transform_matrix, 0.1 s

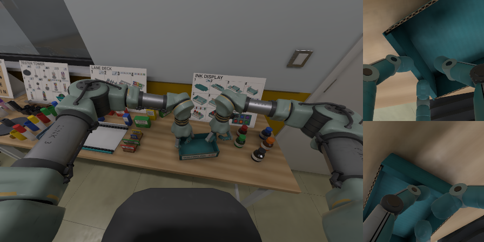R 496 -175 906, 0 0 -100, -99 -11 0, 10, tips 0 1 146, 16 9 108, -17 9 108. L 476 0 905, 0 0 -100, 11 -99 0, 30, tips 0 23 147, 19 -11 146, -19 -12 147. Base. Head 0 44. Camera 109 -1 1414, 72 0 -70, 0 -100 0
right matrix: 0.114 -0.993 0.000 0.496 -0.993 -0.114 0.001 -0.175 -0.001 0.000 -1.000 0.906; gripper: 0.010; thumb: 0.000 0.001 0.146; index: 0.016 0.009 0.108; middle: -0.017 0.009 0.108
left matrix: 0.994 0.106 -0.001 0.476 0.106 -0.994 0.001 0.000 0.000 -0.002 -1.000 0.905; gripper: 0.030; thumb: 0.000 0.023 0.147; index: 0.019 -0.011 0.146; middle: -0.019 -0.012 0.147
base: 0.000 0.000 0.000
head: 0.003 0.765

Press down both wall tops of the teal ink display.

right matrix: 0.113 -0.994 -0.002 0.497 -0.994 -0.113 0.000 -0.175 0.000 0.002 -1.000 0.895; gripper: 0.009; thumb: 0.000 0.000 0.147; middle: -0.016 0.009 0.109
left matrix: 0.994 0.105 0.001 0.475 0.105 -0.994 0.001 -0.001 0.001 0.000 -1.000 0.897; middle: -0.020 -0.012 0.147
